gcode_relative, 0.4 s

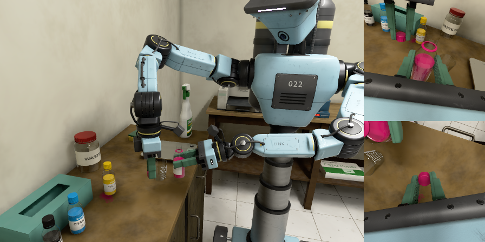R 460 -425 112, -1 0 -100, 88 47 -1, 22. L 383 -365 116, 21 -94 -26, -98 -22 0, 36. Camera 1060 -183 500, -91 -23 -33, -24 97 0

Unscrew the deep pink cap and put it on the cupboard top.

T1 G91 G1 X-0.1 Y-0.5 Z-57.4 A0.0 B-0.1 C-14.2 S0.0
T2 G91 G1 X0.0 Y0.0 Z0.0 A0.0 B0.0 C0.0 S26.4
